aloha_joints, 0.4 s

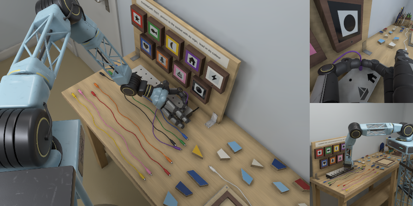R joints 3 87 -27 96 -76 45 -94, 482 -514 71, -29 -91 -31, -95 30 -1, 0, tips 0 -14 158, 30 106 172, 0 9 161, -30 100 174. Torso joints 821. Base. Camera -302 -284 1156, 60 -6 -80, -10 -99 0
[0.058, 1.522, -0.480, 1.674, -1.318, 0.781, -1.639, 0.00, 0.000, -0.014, 0.158, 0.030, 0.106, 0.172, 0.000, 0.009, 0.161, -0.030, 0.100, 0.174, 0.821, 0.000, 0.000, 0.000]

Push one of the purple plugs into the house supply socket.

[0.058, 1.520, -0.478, 1.674, -1.317, 0.779, -1.642, 0.13, 0.000, -0.022, 0.158, 0.030, 0.119, 0.162, 0.000, 0.021, 0.160, -0.030, 0.124, 0.158, 0.821, 0.000, 0.000, 0.000]
